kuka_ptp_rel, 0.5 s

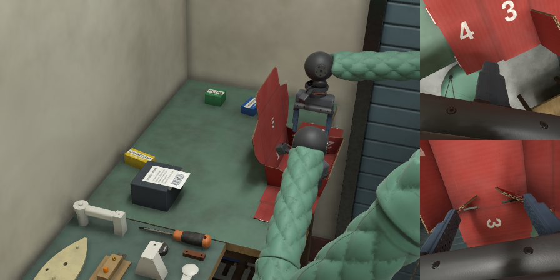R joints 17 59 -32 108 65 -86 -72, 626 -431 887, -3 14 -99, 97 23 0, 88. L joints 27 17 -65 116 31 -98 50, 500 -132 875, 10 -19 -98, -40 -90 13, 0. Torso joints 854. Camera -7 1067 1902, 47 -69 -55, -83 -56 0

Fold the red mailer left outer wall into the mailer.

R: PTP_REL {A1 0.01, A2 -0.04, A3 0.00, A4 -0.18, A5 0.05, A6 0.05, A7 -0.15}
R: GRIP(88.8)
L: PTP_REL {A1 -10.13, A2 4.98, A3 4.62, A4 2.83, A5 -8.66, A6 7.09, A7 14.03}
